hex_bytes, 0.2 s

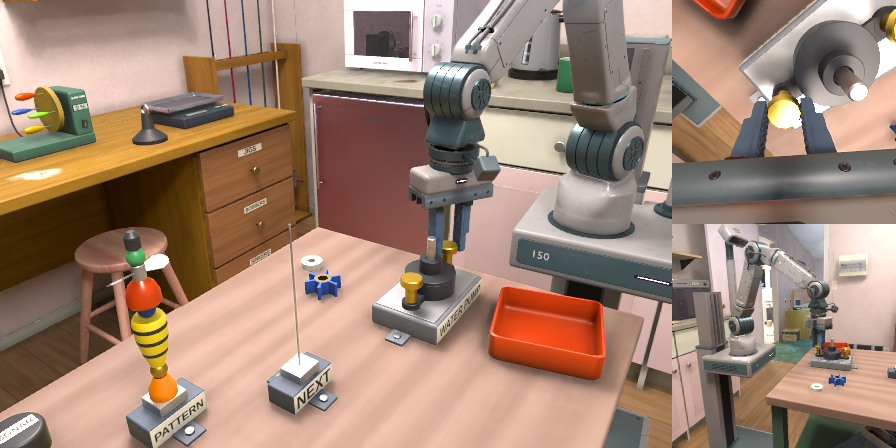R 155 357 706, 0 100 -1, -93 0 -37, 28. Base. Camera 1395, -1 41 91, 100 3 0

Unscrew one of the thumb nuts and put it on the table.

8017F57FE7FB7F72C1FF5800800800
